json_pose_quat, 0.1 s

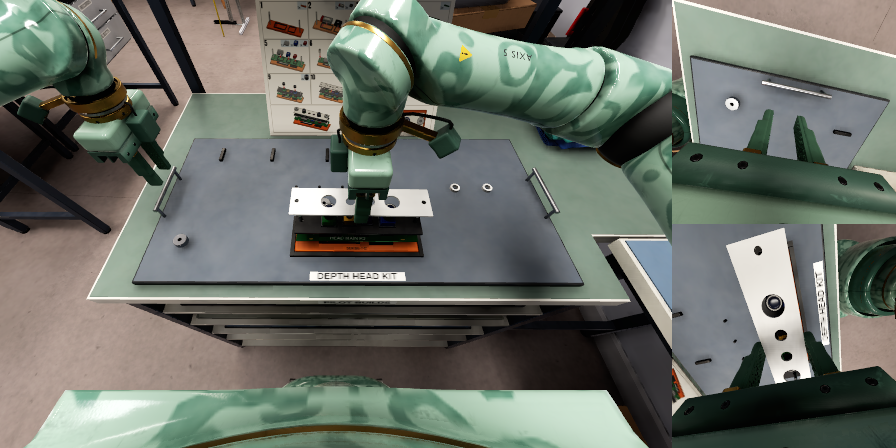R 417 -38 130, 0 0 -100, -100 1 0, 51. L 498 320 108, -1 1 -100, 100 -2 -1, 29. Base. Head 0 58. Camera 171 0 453, 53 0 -85, 0 -100 0
{"right": {"position": [0.417, -0.038, 0.130], "rotation": [0.001, -0.704, 0.711, 0.000], "gripper": 0.051}, "left": {"position": [0.498, 0.320, 0.108], "rotation": [0.006, -0.715, -0.699, 0.001], "gripper": 0.029}, "base": [0.000, 0.000, 0.000], "head": [0.000, 1.013]}

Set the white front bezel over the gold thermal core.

{"right": {"position": [0.417, -0.039, 0.126], "rotation": [-0.002, -0.704, 0.711, -0.003], "gripper": 0.041}, "head": [-0.002, 1.010]}
